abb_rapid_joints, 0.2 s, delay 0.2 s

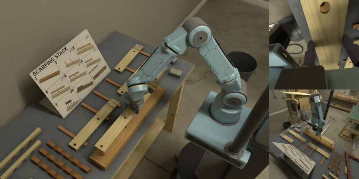R joints -21 31 27 110 -34 51 -44, 417 310 128, 0 -1 -100, 100 0 0, 54. Torso joints 530. Base. Camera 27 914 1167, 35 -53 -77, -83 -55 0
MoveAbsJ [-21.1,31.4,27.1,109.6,-34.0,51.0,-43.6], vmax, fine, tool0;
g_MoveTo 53.9;
Set_torso [529.6];
Set_base [0.0,0.0,0.0];

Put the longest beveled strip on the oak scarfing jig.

MoveAbsJ [-21.4,32.2,26.7,109.9,-34.2,49.9,-42.8], vmax, fine, tool0;
g_MoveTo 40.7;
